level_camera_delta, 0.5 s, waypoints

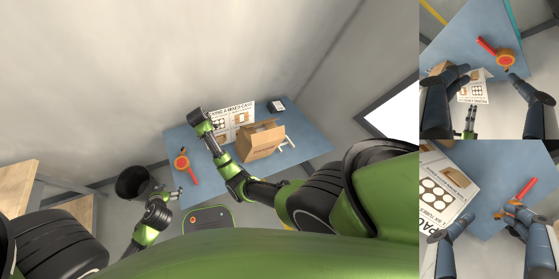R -29 699 464, 0 100 0, -35 0 -94, 49, tips 0 -34 146, 12 33 146, -12 33 146. L -192 744 156, 24 83 51, -94 8 32, 65, tips 0 42 146, 12 -40 146, -12 -41 147. Base. Camera 1013, 0 86 51, 100 0 0

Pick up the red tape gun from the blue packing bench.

R499549499500501500500t500500499i500500500m500500500 L500548500500500500501t500500500i500500500m500500500 B500500500
